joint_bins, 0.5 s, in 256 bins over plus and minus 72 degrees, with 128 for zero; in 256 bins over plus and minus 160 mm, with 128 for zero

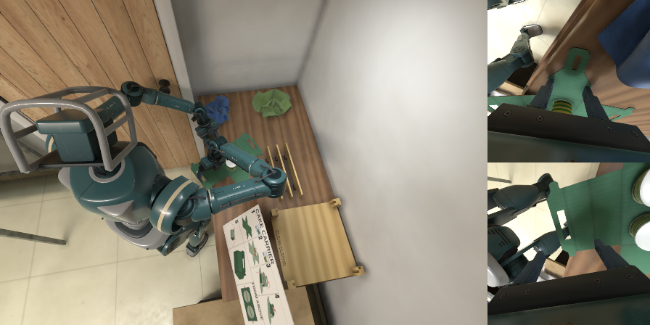R joints 86 45 -111 121 -83 69 3, 283 -133 100, -34 13 -93, 87 -35 -36, 94. L joints 76 12 -110 67 -68 51 -67, 467 -29 17, -16 -40 -90, 93 -37 0, 56. Torso joints 427. Base. Camera -24 -460 1179, 37 18 -91, 51 -86 4

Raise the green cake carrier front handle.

127 119 116 152 73 135 178 223 128 128 128 128 128 128 128 129 128 128 128 128
